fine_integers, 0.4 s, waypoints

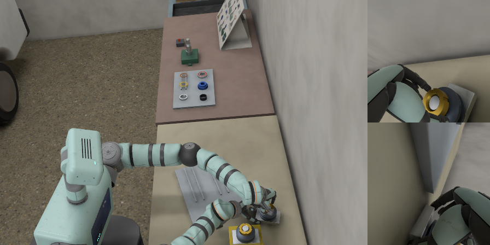R 650 198 10, 79 -7 -60, 9 100 0, 34, tips 13 8 105, 13 70 105, 6 38 53. L 683 195 66, 0 -1 -100, -47 -88 0, 32, tips 13 -9 105, 12 -70 106, 5 -36 62. Base. Camera 701 -789 1383, -21 72 -66, 98 18 -12
65011,19814,1017,1010,22164,-513,3359,1315,759,10453,1310,6979,10529,556,3778,5264,68311,19505,6626,30406,-7663,97,3170,1295,-877,10468,1231,-6968,10572,531,-3646,6226,0,0,0

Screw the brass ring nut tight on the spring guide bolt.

65016,19862,1029,1067,22173,-473,1918,1589,3653,9855,1545,4278,9935,558,3780,5255,68221,19417,6619,31070,-4521,19,3200,1355,-876,10466,1229,-6962,10574,533,-3644,6174,-16,13,-1
